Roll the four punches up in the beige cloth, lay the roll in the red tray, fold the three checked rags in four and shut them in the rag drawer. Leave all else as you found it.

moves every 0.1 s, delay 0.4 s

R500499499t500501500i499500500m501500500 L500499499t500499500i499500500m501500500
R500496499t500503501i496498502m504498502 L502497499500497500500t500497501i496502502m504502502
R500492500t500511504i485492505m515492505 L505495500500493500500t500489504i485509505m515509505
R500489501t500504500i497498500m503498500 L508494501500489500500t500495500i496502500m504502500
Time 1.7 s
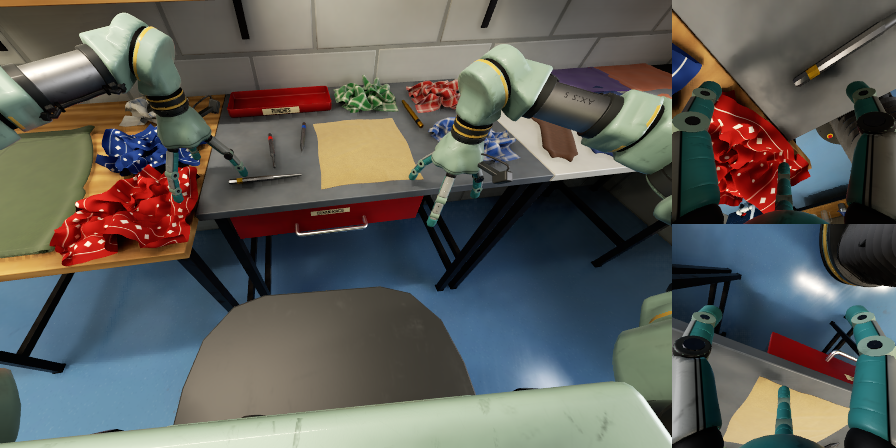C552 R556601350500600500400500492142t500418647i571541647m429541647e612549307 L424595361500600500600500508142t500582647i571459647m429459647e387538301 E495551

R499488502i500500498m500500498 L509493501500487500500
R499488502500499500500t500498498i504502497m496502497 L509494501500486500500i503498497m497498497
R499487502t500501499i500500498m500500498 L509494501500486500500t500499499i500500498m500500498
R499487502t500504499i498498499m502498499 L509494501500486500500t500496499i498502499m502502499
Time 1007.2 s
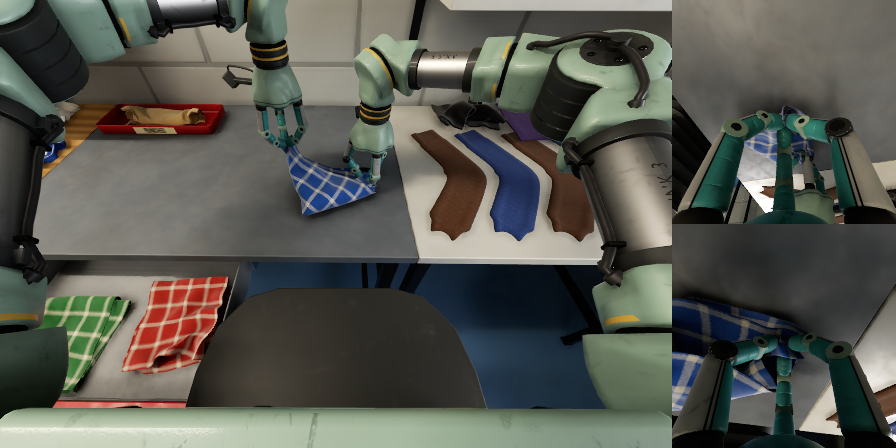C553 R520603366500600501596500471017t500483645i514508645m486508644e573533320 L474579366500600499474501597002t500511643i507497642m492496642e425519316 E500552

Ri504503502
R501504498t500502500i497498499m501499500
Rt500507497i490495496m508496497
R501503498t500512495i484491492m514492493
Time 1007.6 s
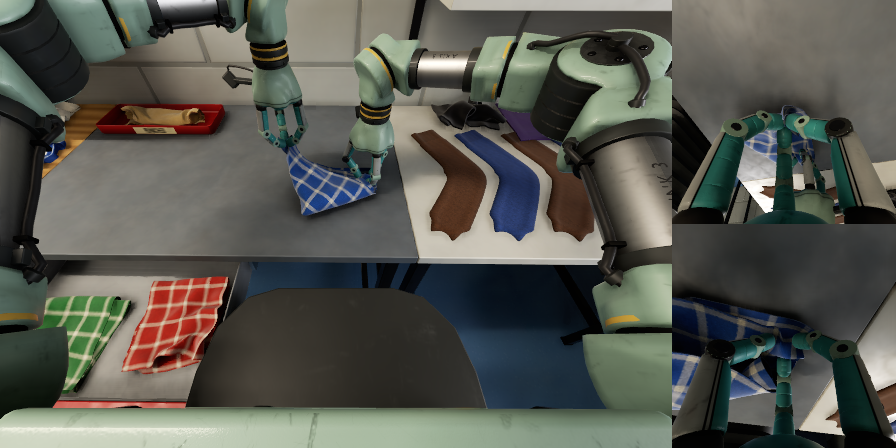C553 R520603366500600500596500471025t500479645i518510645m484509644e573533320 L474579366500600499474501597002t500511643i507497642m492496642e425519316 E500552

R501503499t500518491i478487486m521488487
R501502499t500518491i478487485m521488486
R501503499t500518490i479488485m521488485
Rt500516491i481489486m520489486
Rt500515492i482489487m519489487
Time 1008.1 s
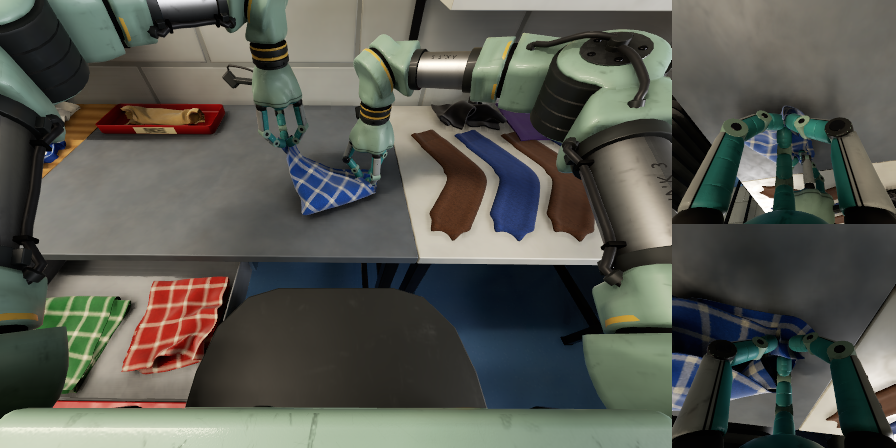C553 R520603366500600500596500471009t500485643i510506642m490506641e573533320 L474579366500600499474501597002t500511643i507497642m492496642e425519316 E500552

Rt500516491i480488485m520488485
Rt500518489i478487483m522487483
R501504499m523487483
hold
hold
R501503499t500518489
Ri478487482
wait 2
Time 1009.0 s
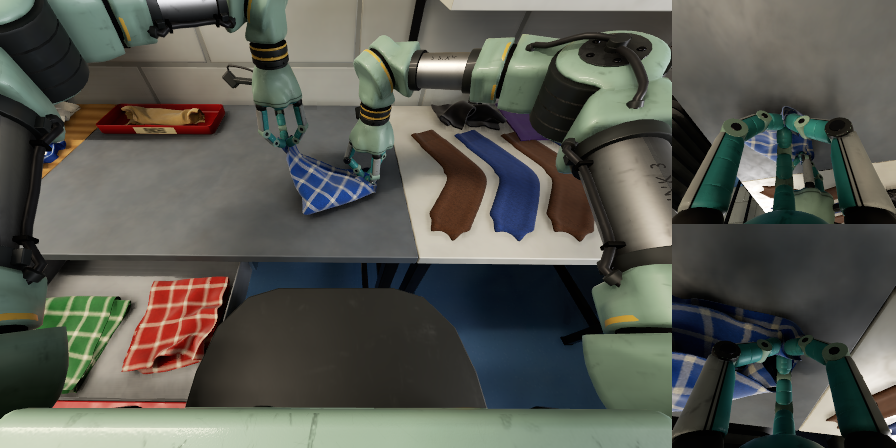C553 R520604366500600500596500471004t500488642i508505641m492505641e573533320 L474579366500600499474501597002t500511643i507497642m492496642e425519316 E500552

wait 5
R501504499
hold
hold
R501503498 L499498499500499500500
R500500497 L498498499500498500500
R500498497 L497497499500497500500
R499496496 L497497498500497500500
R499494496i477487482m523487482 L497496498500497500500
R499492495t500518489 L497496497501497500500
R499491496 L496496497501497500500
R499492496 L496496498500497500500
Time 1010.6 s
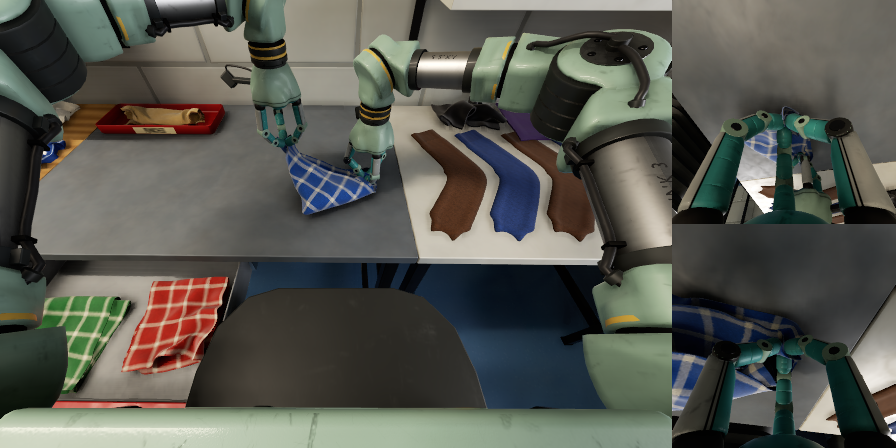C551 R521600368500600500595500470004t500489642i508504641m492505641e574530323 L475576369500600499473501596002t500511643i507497642m492496642e425516319 E500552

R499492496t500518489 L496497498500497500500
R499492496 L497497498500497500500
R499491496 L497497498500497500500
R499491496 L496496498500497500500
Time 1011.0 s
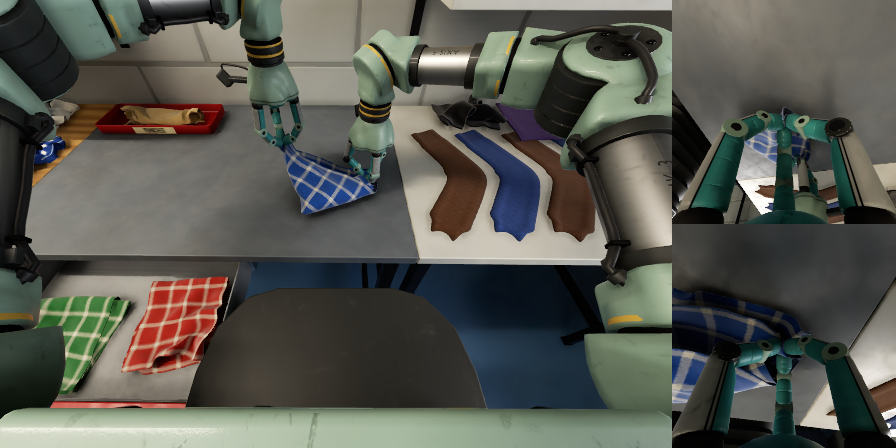C551 R521598367500600500595500470003t500489642i508504641m492505641e574528322 L473575369500600500469500595002t500511643i507497642m492496642e424515318 E500552

R499491496 L496496498500497500500
R499492496 L496495497500496500500
R499492496 L496495497
R499492496 L496495497500496500500
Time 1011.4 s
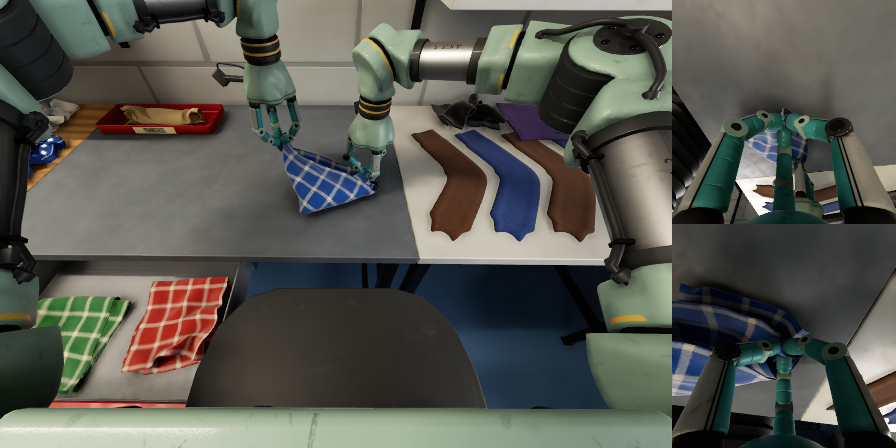C551 R520596366500600500595500470003t500489642i508504641m492505641e575527321 L472574369500600500466501594002t500511643i508497642m492496642e423515318 E500552

R499492496 L496496498
R498492496 L496496498501496500500
R498492496 L496496498
R498492496 L496496498500497500500
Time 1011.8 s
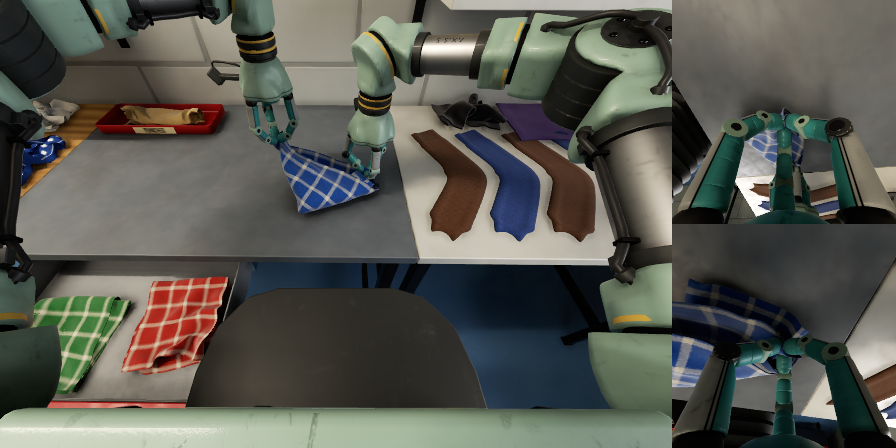C551 R520593365500600500595500470003t500489642i508504641m492505641e575525321 L471573368500600499463501593002t500511643i508497642m492496642e422514317 E500552

R499491496 L496496498500497500500
R499491496 L496496498500497500500
R499492496 L496495497500497500500
R499492496 L496495497500497500500
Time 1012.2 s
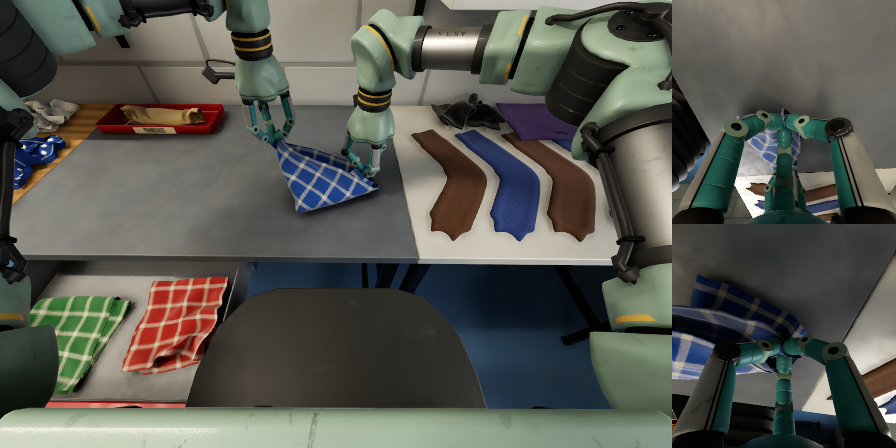C551 R519591364500600500595500470003t500489642i508504641m492505641e575524321 L470572368500600500459500591002t500511643i508497642m492496642e421513316 E500552

R499492496 L496495497500497500500
R499491497 L496495498500497500500
R499491497 L496495498500497500500
R498492497 L496495498500497500500
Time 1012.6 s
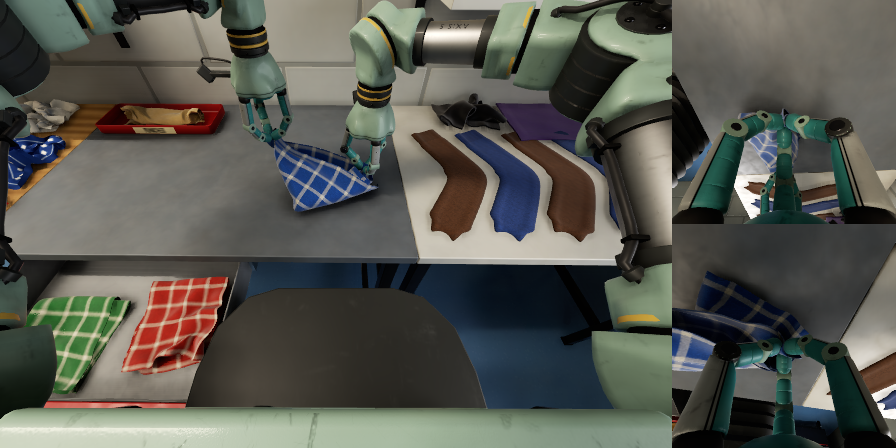C551 R519589363500600500595500470003t500489642i508504641m492505641e575522320 L468571368500600500456500590002t500511643i508497642m492496642e420513316 E500552

R498492497 L496495498500497500500
R499492497 L497495498500497501500
R499491497 L497495497500497501500
R499491497 L497495497
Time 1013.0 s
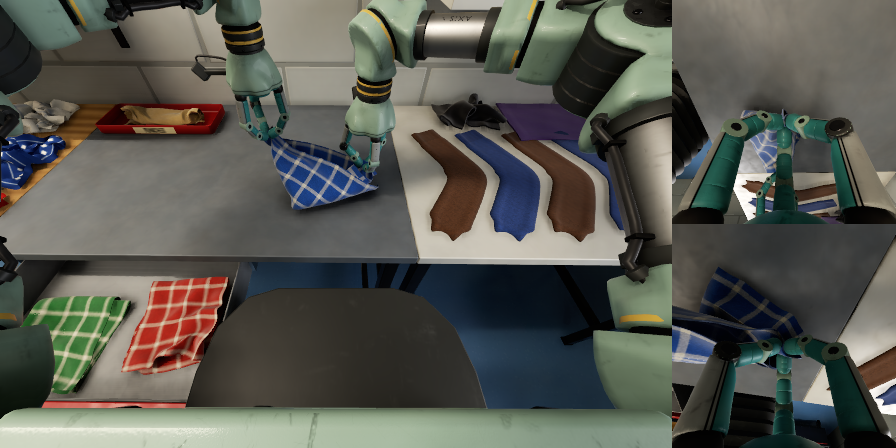C551 R518586363500600500595500470003t500489642i508504641m492505641e574521320 L467570367501600500453500588002t500511643i508497642m492496642e419512315 E500552

R499492497 L496495497501498500500
R499492497 L496495498501497500500
R499492497 L496495498
R499491497 L497495498500497500500
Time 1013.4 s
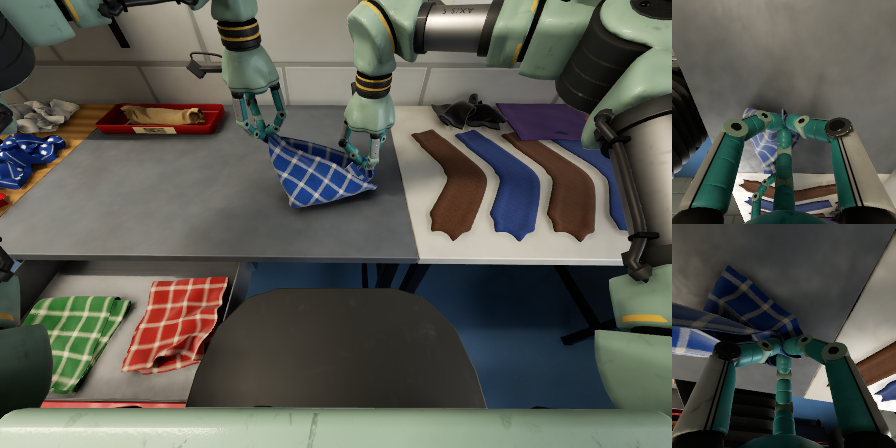C551 R518584362500600500595500470003t500489642i508504641m492505641e574519319 L466569367500600500451500587002t500511643i508497642m492496642e418511315 E500552

R499491497 L496495498
R499491497 L496495498500497500500
R499492497 L496495498
R499492497 L496495497500498500500
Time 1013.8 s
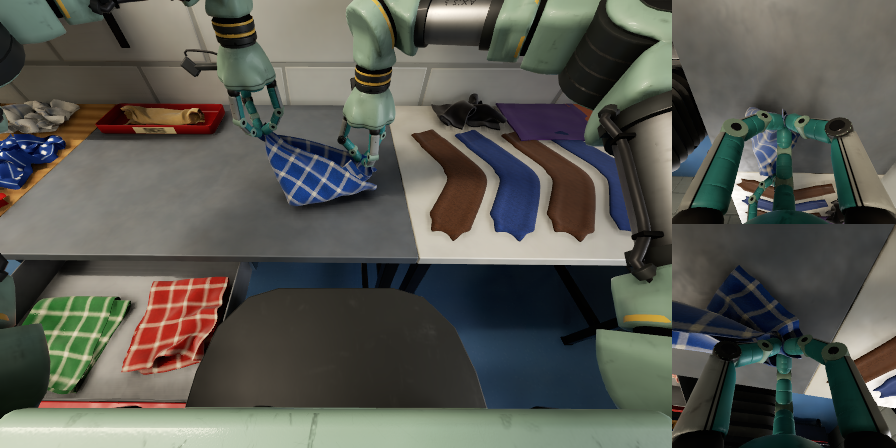C551 R517582362500600500595500470003t500489642i508504641m492505641e574518319 L464568367500600500448500586002t500511643i508497642m493496642e417511314 E500552

R499491497 L496494497500498500500
R499491497 L496494497500497500500
R498491497 L497494498
R498492497 L497495498500498500500
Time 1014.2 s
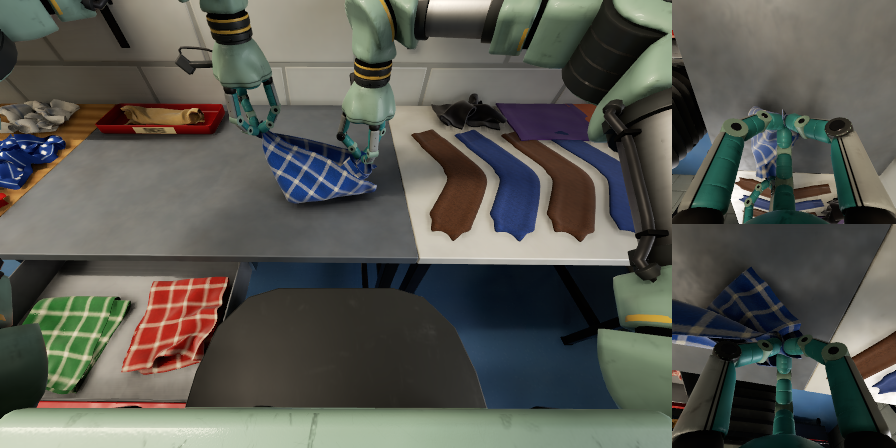C551 R517580361500600500595500470003t500489642i508504641m492505641e573516318 L463566366500600500446500584002t500511643i508497642m493496642e416510313 E500552

R499492498 L497495498500498500500
R499492498 L496495498500497500500
R499491498 L496494498
R499491497 L496494498500498500500
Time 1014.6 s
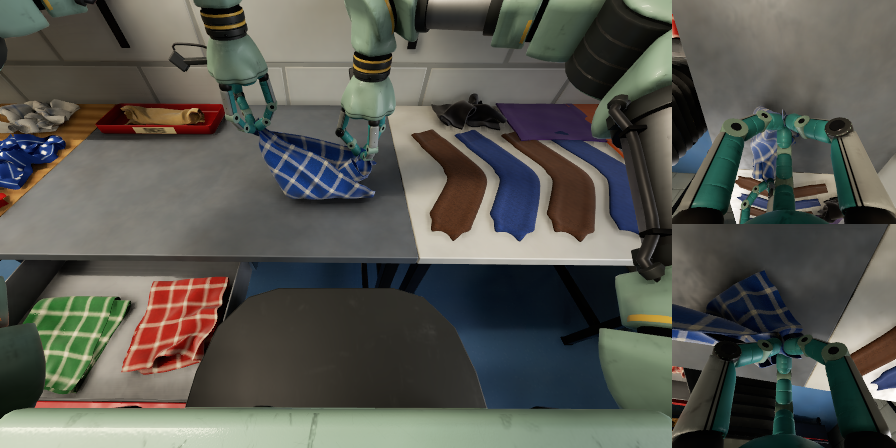C551 R516577360500600500595500470003t500489642i508504641m492505641e573515318 L462565366500600500444500583002t500511643i508497642m493496642e415509313 E500552

R499491497 L496494497500498500500
R499491497 L496494497500498500500
R498491497 L496494497500497500500
R498492497 L496494498
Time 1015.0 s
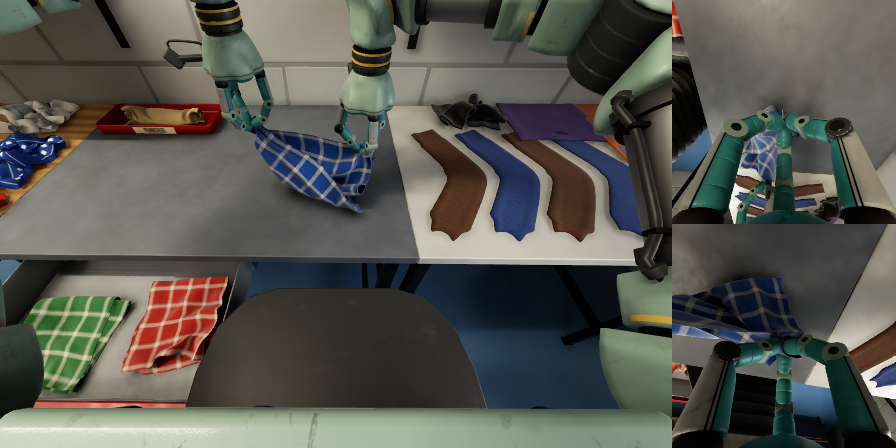C551 R516575360500600500595500470003t500489642i508504641m492505641e572513317 L460564366500600500442500581002t500511643i508497642m493496642e415509312 E500552

R499492498 L497495498500498500500
R499492498 L497495498500498500500
R499491498t500519489 L497494498500498501500
R499491497 L496494498500498501500
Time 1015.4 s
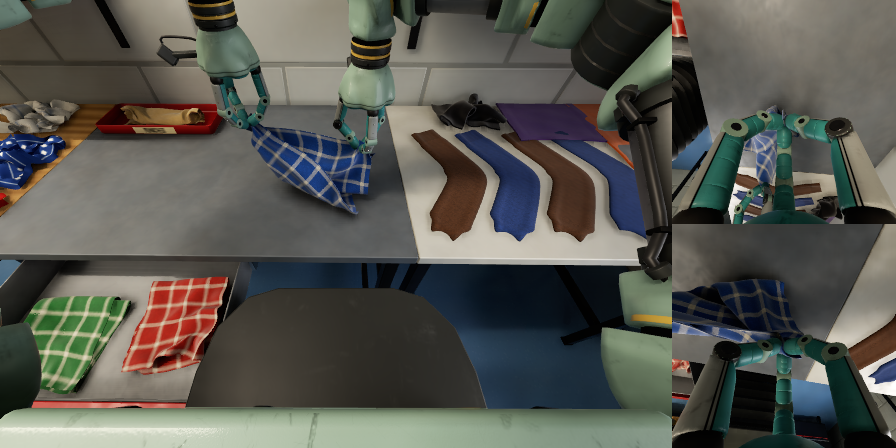C551 R515572360500600500595500470003t500489642i508504641m492505641e572512317 L459562365500600500439500580002t500511643i508497642m493496642e414508311 E500552

R499491497m523486482 L496494498500498500500
R499492498 L497494498500498500500
R499492498i476487481m524486481 L497494498500498500500
R499492498 L497494497500498500500
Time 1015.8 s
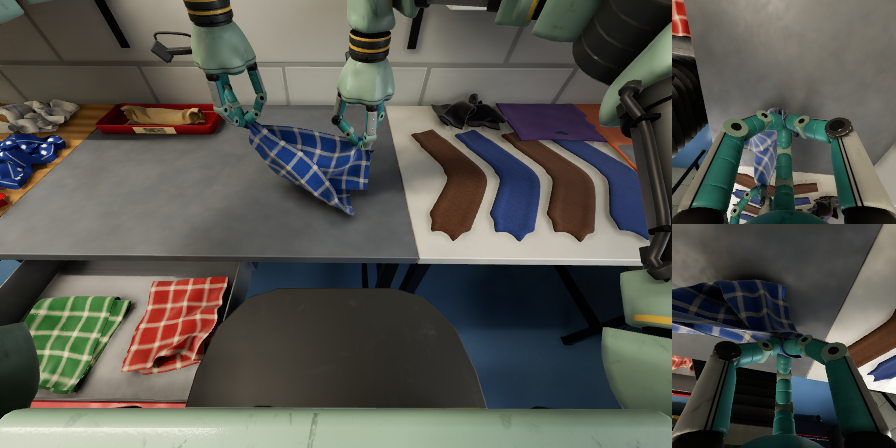C551 R514570359500600500595500470003t500489642i508504642m492505642e571510316 L458561365500600500438500578002t500511643i508497642m493496642e413507310 E500552

R500491498 L496494497500498500500
R499491498 L496494497500498500500
R499491497t500520488 L497494498501498500500
R499492497 L497494498501498500500
